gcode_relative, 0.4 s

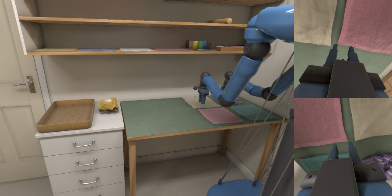R 531 -28 84, 0 0 -100, 100 0 0, 32. L 531 192 85, 0 0 -100, -100 0 0, 32. Base. Camera -654 937 620, 91 -20 -36, -21 -98 2

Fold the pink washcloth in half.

T1 G91 G1 X0.7 Y0.7 Z-8.2
T2 G91 G1 X0.6 Y0.7 Z-7.9
M100 (base) -0.3 -1.6 0.0
